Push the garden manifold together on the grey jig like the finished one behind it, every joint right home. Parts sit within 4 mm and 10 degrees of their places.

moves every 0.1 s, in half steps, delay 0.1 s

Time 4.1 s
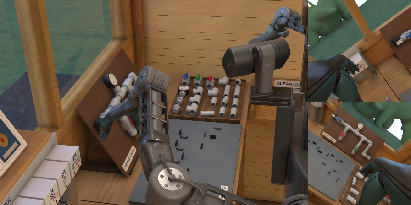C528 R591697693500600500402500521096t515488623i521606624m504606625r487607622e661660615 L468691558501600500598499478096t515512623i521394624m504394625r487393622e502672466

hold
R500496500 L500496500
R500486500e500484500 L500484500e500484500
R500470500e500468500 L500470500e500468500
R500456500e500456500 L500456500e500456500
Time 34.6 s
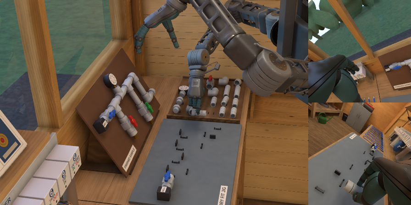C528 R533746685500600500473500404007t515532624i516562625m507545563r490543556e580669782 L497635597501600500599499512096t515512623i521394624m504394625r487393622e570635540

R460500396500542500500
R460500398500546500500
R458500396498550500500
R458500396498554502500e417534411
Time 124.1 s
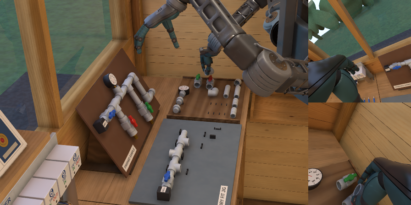C528 R544746785500600499457501590016t515525624i515569625m506544564r490542557e626645789 L497635597500600500599499512096t515512623i521394624m504394625r487393622e570635540

R400500442500434500500m500501499r500501499
R404500438500434502500
R410500433500434502500
R415500427500434500500
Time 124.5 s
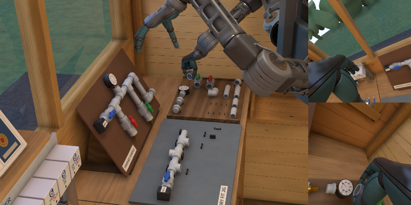C528 R525746773500600499421501561017t515525624i515569625m506545563r490543556e617652790 L497635597500600500599499512096t515512623i521394624m504394625r487393622e570635540

R421500419498434500500
R430500410498432502500
R446500403500432502500
R462500394500434500500
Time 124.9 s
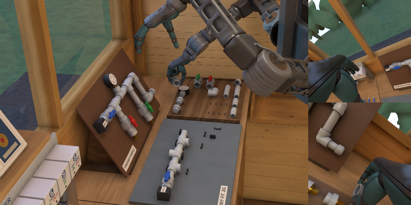C528 R510746754500600499401501517017t515525624i515569625m506545563r490543556e608659791 L497635597500600500599499512096t515512623i521394624m504394625r487393622e570635540

R481498391500434500500
R499500388500434500500
R517500391500434500500
R530500392500434500500
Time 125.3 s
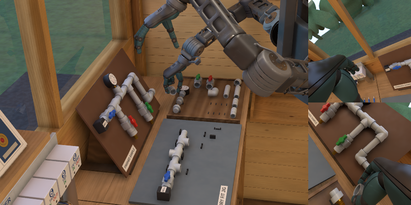C528 R509746734501600499403501476017t515525624i515569625m506545563r490543556e602664790 L497635597500600500599499512096t515512623i521394624m504394625r487393622e570635540

R538498394498432500500
R544500393498432500500
R546500395500432500500
R546504397500434500500t500514496e457530485
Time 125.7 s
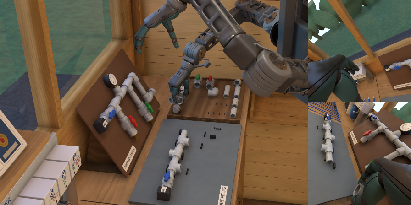C528 R517745712501600499425500434017t515525624i515569625m506545563r490543556e598669789 L497635597500600500599499512096t515512623i521394624m504394625r487393622e570635540

R544514399500434500500
R540528405500434500500
R532548428500442500500
R519556455498454500500
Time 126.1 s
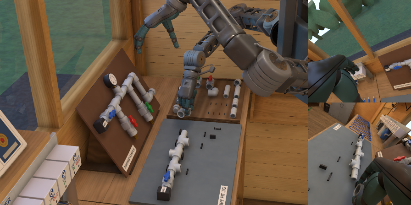C528 R526749692501600499463500407017t515525624i515569625m506545563r490543556e588677785 L497635597500600500599499512096t515512623i521394624m504394625r487393622e570635540

R509550479500474500500
R504536494500490500500
R502518500
R500506502
